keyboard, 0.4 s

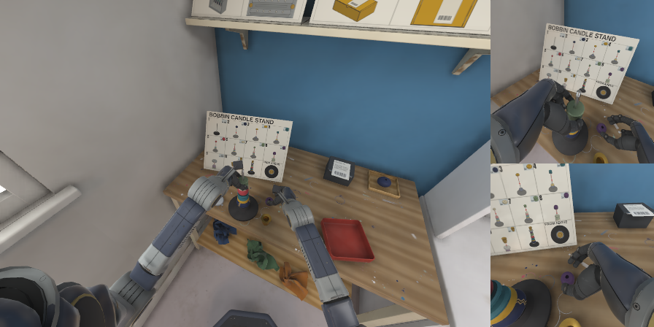R 119 651 452, -51 77 39, 60 0 80, 43, tips 15 18 124, 24 75 125, 7 75 125, -10 40 59, -21 39 53. L -12 524 436, 59 76 25, 40 0 -92, 25, tips 15 -19 125, 15 -74 125, 6 -44 74, -10 -41 66, -21 -39 59. Base. Camera 706, 0 70 71, 100 0 0

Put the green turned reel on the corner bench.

R> d9 r73 s40 z7 thumb 0 -3 0 index 0 3 0 middle 0 3 0 ring 0 0 3 little 0 0 2 L> x18 thumb 1 -4 -1 index 1 4 -1 middle 0 0 -1
